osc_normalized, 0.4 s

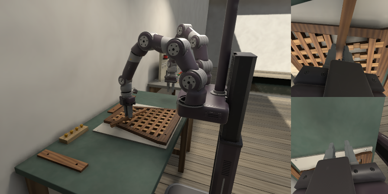R 311 -389 132, 0 0 -100, -100 0 0, 28. L 439 113 96, -9 1 -100, 93 -36 -8, 21. Base. Camera -40 1000 566, 36 -87 -33, -92 -39 1

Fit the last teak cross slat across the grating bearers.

[-0.001, -0.002, -0.001, 0.000, 0.000, 0.000, 0.40, 0.230, -0.601, -0.031, 0.048, 0.023, 0.414, 1.00, 0.000, 0.000, 0.000]
